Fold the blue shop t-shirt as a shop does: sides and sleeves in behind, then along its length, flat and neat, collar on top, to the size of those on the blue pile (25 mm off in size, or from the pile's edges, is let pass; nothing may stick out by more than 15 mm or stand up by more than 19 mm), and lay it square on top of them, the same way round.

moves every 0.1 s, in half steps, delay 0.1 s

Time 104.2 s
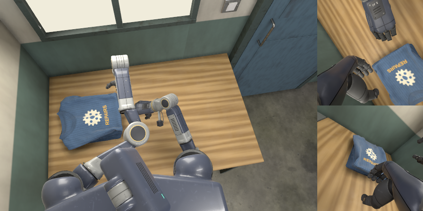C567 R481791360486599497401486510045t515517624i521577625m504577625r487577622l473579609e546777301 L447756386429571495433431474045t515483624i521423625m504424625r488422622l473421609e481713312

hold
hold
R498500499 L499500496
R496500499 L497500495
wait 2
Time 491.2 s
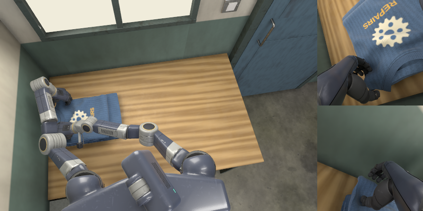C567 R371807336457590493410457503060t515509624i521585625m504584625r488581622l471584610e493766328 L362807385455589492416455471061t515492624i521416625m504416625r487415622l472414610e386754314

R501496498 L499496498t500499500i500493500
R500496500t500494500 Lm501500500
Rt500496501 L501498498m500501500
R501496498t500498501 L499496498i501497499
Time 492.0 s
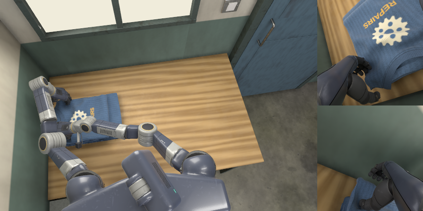C567 R370807336458590493409458503065t515504624i521584626m504584625r488585621l473587609e491765327 L361806385455589492416455471062t515491624i522412625m504415625r487415622l472413609e386753314

Rt500503500 L499496496i499502500
R499494498t500503500 L499494496
Rt500503500 L497494497i499502500
R501494498 Li500502500
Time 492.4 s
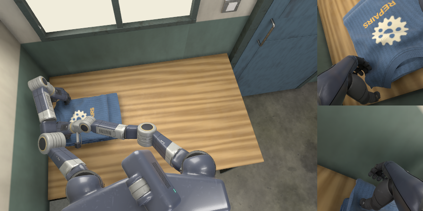C567 R369806336457590493410458503062t515507624i521584626m504584625r488585621l473587609e491765327 L360806385455589492416455471061t515491624i521414625m504415625r487415622l472413609e386753314

R501496496t500502500 L499496498
R501496496
hold
hold
hold
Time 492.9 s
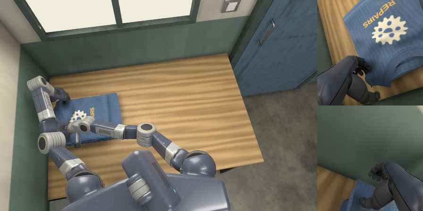C567 R369806336457590493410457503060t515509624i521584626m504584625r488585621l473587609e490764327 L359806385455589492416455471061t515491624i521415625m504415625r487415622l472413609e386752314

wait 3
R506496498
hold
hold
R503498497
hold
R503494497 L503494497
R503490497 L503490497
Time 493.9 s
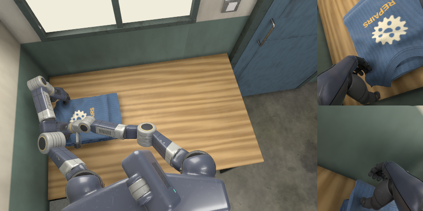C567 R369805336457590493410457503060t515509624i521584626m504584625r488585621l473587609e490764327 L359806385455589492416455471061t515491624i521415625m504415625r487415622l472413609e386752314

R504482499e500488508 L503482497
R504474499e501484512 L503476497
R505468497e504486514 L503472497
R507468496 L505470497
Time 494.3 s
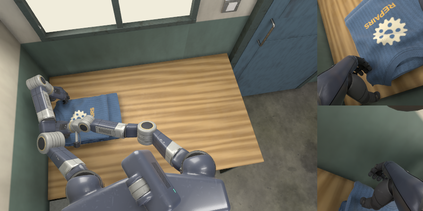C567 R369802336457590493410457503060t515509624i521584626m504584625r488585621l473587609e491762329 L360802385455589492416455471061t515491624i521415625m504415625r487415622l472413609e385751314

R512472499499498496500 L510470497501500496500
R518476499500498492500 L516474498500502492500
R532478502504498491500 L527478499501502489500
R546480503503496489500 L542480502501502487500
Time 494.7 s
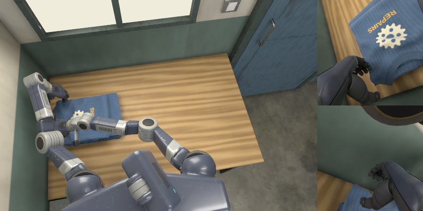C567 R371797336460591492408460502060t515509624i521584626m504584625r488585621l473587609e493759332 L361797385458590492414458471061t515491624i521415625m504415625r487415622l472413609e385749314

R559484503503496487500 L554484502502502485500e501502502
R565486504503496487500 L561484503502502485500
R567488505503496487500e544490534 L560488501500502485500
R566490506503496487500e541488531 L561490503502502485500
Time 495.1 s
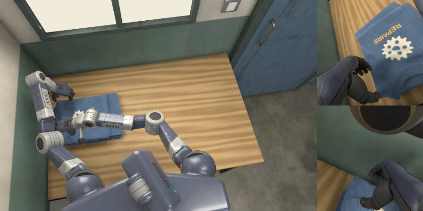C567 R383793337469595494405468499060t515509624i521584626m504584625r488585621l473587609e501758340 L372793386468594494410467472061t515491624i521415625m504415625r487415622l472413609e385750314

R561494505503496489500e540492525 L559494503503502487500
R557498504503496489500e536496520 L555496504501502487500
R555498504501496489500e534494518 L553498505501502489500
R555498506501496489500 L550500503501500489500
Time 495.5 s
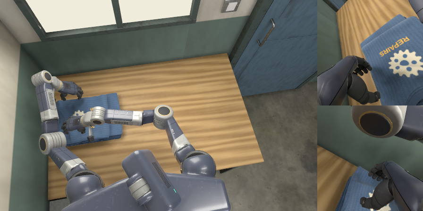C567 R396792339477597496403477495060t515509624i521584626m504584625r488585621l473587609e511756346 L385792388477597496406477473061t515491624i521415625m504415625r487415622l472413609e386754314

R555498506501496489500 L550498503501500489500
R555498504501496489500 L552498503502502491500
R553500505501496489500 L553498505502502491500
R553500505502498491500 L551498505502502491500
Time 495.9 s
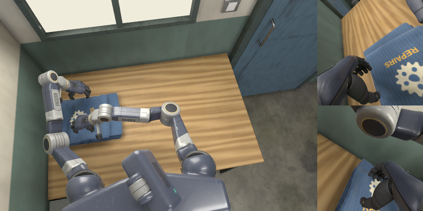C567 R408792341485599497401485493060t515509624i521584626m504584625r488585621l473587609e519755350 L396792389485599497405484474061t515491624i521415625m504415625r487415622l472413609e389758315

R555500504502498491500 L551500505501502489500
R555500506501496489500e534492510 L551500505501500489500
R551500505501496489500e534490510 L549500504502500491500
R547500506502498491500e529494507 L546502503502502491500
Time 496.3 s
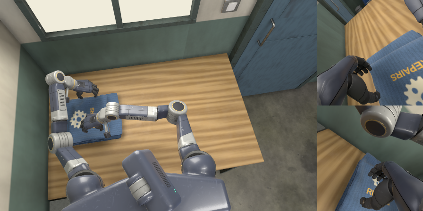C567 R422793343493600498401493490060t515509624i521584626m504584625r488585621l473587609e529754353 L409792391493600499404493475061t515491624i521415625m504415625r487415622l472413609e393761316

R542502504502498493500e528498505 L540502504502502493500
R536502503502498493500 L534500504500500494500
R530502503500498494500 L529500501500500494500
R523500502 L523500500
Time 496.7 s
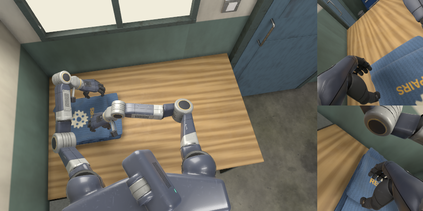C567 R430793344498600500401497489060t515509624i521584626m504584625r488585621l473587609e533754353 L416793392498600499403498475061t515491624i521415625m504415625r487415622l472413609e395763317

R516500500501500498500 L515500500
R510500499501500498500 L508500500
L506498498
R502498499 L504498499499500498500
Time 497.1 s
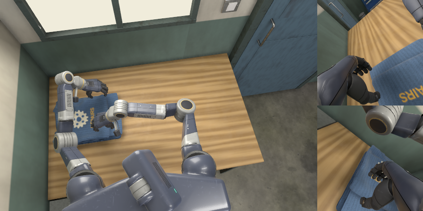C567 R433794344500600500401500488060t515509624i521584626m504584625r488585621l473587609e535754354 L419793393499600500403499475061t515491624i521415625m504415625r487415622l472413609e396764317

hold
L501498498
hold
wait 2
R499500498
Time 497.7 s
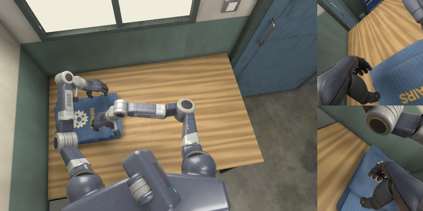C567 R433794344500600500401500488060t515509624i521584626m504584625r488585621l473587609e535754354 L420793393500600499403500475061t515491624i521415625m504415625r487415622l472413609e396764317

hold
hold
hold
R504500499t500505500i500492500m500495500r500495500l500495500 L503500497t500495500i500506500m500505500r500505500l500506500
R504504499i500491500 L504504499501500502500
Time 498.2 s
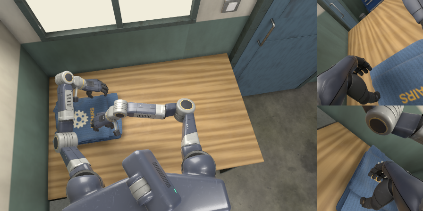C567 R433794344500600500401500488060t515509624i521584626m504584625r488585621l473587609e535754354 L420793393500600499403500476060t515490624i521415625m504415625r487415622l472413609e396764317

R502508499499500502500t500505500i500496500m500495500r500495500l500496500 L504508501t500495500i500505500m500505500r500505500l500505500
R502512499t500504500i500497500m500495500r500495500l499496500 L508512500501502504500t500496500i500505500m500505500r500505500l500504500
R502516501499500504500t500504500l499496500 L510516499499502504500t500496500m500505500
R502518501500498506500t500502500i500497500m500499500 L510518499499502504500t500498500i500501500m500501500r500503500
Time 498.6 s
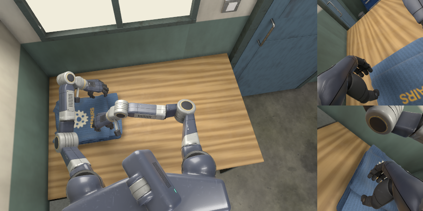C567 R433796345499600499401499488046t515515624i521577626m504577625r488578621l473580609e536755353 L421796393498600500403498476047t515484624i521423625m504422625r487422622l472421609e396765317

R502520499t501513498i500492499m500497499 L508518500499502504500t501486498i500507499m500504499
R502520501501500504500t500503500i500498500m500498500 L510520499499502504500t500497500i500502500m500501500
R501520502500500506500t500499500i500502500m500499500 L511520501499500504500t501488498i500507499m500505499
R502520501 L511520501500500506500t499506501i500497501m500499501
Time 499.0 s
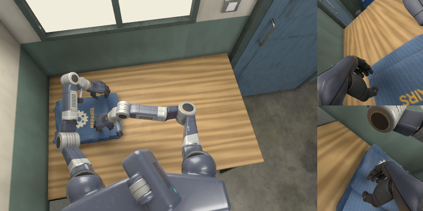C567 R433801345494600499401494487037t515521624i521573626m504574625r488576621l472578609e538760351 L422801394494600498403494477034t516476624i521428625m504426625r487424622l472422609e398766318

R502520501499500504500m500501500 L511518501e503498503
R501520502500500506500 L510518499501502504500
R502520499e507512494 L508520500499502504500t500503500m500499500
R502520499499498504500e507510496 L511520501499502504500
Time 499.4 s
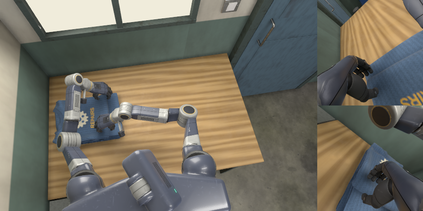C567 R433806346491600498401491487042t515518624i521575626m504575625r488576621l472578609e540764350 L424806394491600498403491478042t515481624i521425626m504425626r487424622l472422609e399766318

R502516501499498504500 L508516500499500504500
R502514501501500504500 L506514500499500504500
R500508500 L506508498
R499504498501500502500 L504504499
